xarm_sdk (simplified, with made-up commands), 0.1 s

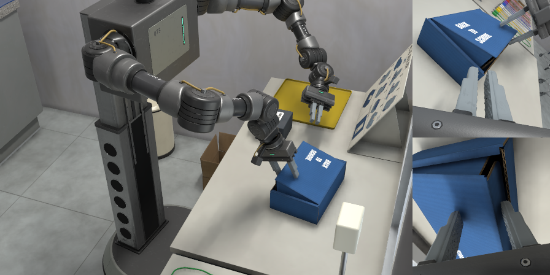R 589 -59 109, 34 17 -93, -94 0 -34, 48. L 567 217 140, 28 -91 -31, -84 -39 38, 10. Base. Camera 1109 -1317 1252, -44 67 -59, 85 52 -4
right.set_servo_cartesian([589.3, -59.0, 109.0, -159.8, 9.3, -86.7])
right.set_gripper_position(374)
left.set_servo_cartesian([567.3, 216.9, 140.1, 128.9, -60.6, -17.8])
left.set_gripper_position(77)
base.move(0.0, 0.0, 0.0)

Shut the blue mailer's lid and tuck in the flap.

right.set_servo_cartesian([588.0, -59.3, 104.7, -158.8, 9.4, -86.5])
right.set_gripper_position(351)
left.set_servo_cartesian([568.0, 218.6, 140.9, 127.7, -59.5, -16.0])
